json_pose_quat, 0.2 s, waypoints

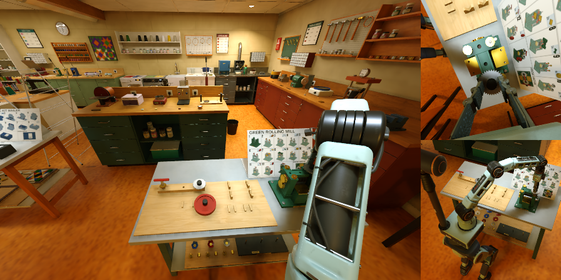R 560 -309 214, 1 0 -100, 100 8 1, 40. Base. Camera 9 143 677, 84 8 -54, 9 -100 0
{"arm": {"position": [0.560, -0.309, 0.214], "rotation": [0.003, 0.677, 0.736, 0.001], "gripper": 0.040}, "base": [0.000, 0.000, 0.000]}

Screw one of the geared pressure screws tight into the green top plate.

{"arm": {"rotation": [0.003, 0.614, 0.789, 0.001], "gripper": 0.021}}
